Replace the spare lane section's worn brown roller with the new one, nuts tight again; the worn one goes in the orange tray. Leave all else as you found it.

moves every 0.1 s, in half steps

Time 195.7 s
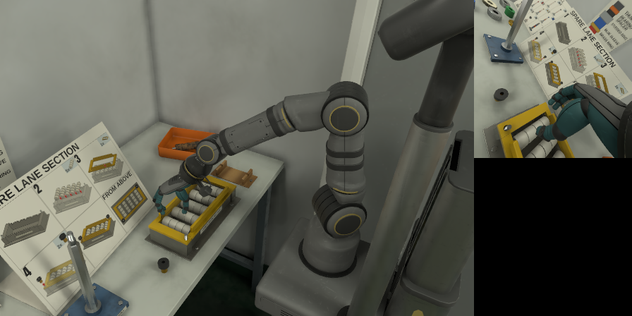C535 R458671433501600501400501500043t513512605i520567605m506567605e550586418

R465514378498394502500
R469542395496402501500
R476566424496418501500
R486574458496442499500
R492562483496462501500
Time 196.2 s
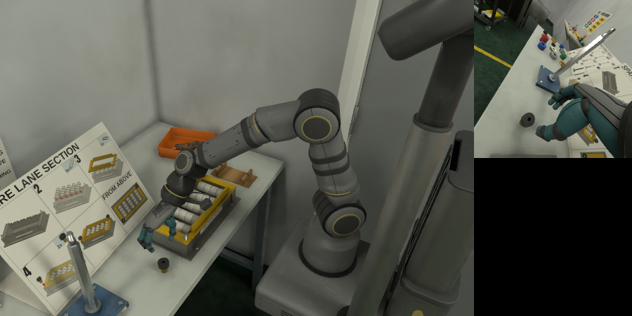C535 R453679413501600501420501440043t513512605i520567605m506567605e535589416

R498538498498480502500
R500518502
hold
hold
hold
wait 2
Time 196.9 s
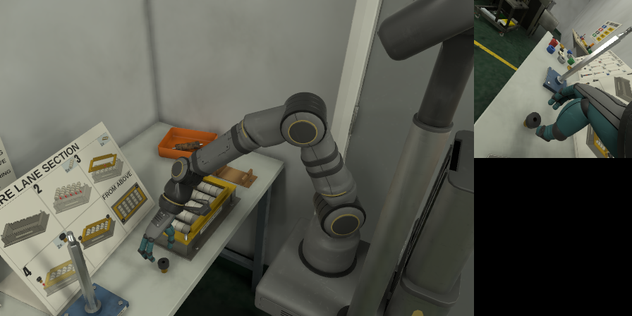C535 R452684412500600500426500433043t513512605i520567605m506567605e531591417

R504516501t500503500i500497500m500497500e491504493
R506534499t500507500
R507546497t500502500i500498500m500498500
R504546499t500506499i500497499m500497499
R502540500t500499500i500499500m500499500
